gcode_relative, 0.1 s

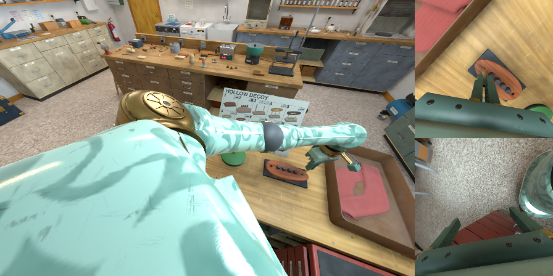R 16 -340 734, -37 -26 -89, 9 94 -31, 110. L 595 200 944, -1 0 -100, -98 18 1, 7. Base. Head 69 48. Camera 61 73 1485, 24 62 -75, 93 -36 0

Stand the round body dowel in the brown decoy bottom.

T2 G91 G1 X-0.4 Y-0.3 Z-2.3 A0.0 B0.0 C0.0 S0.0
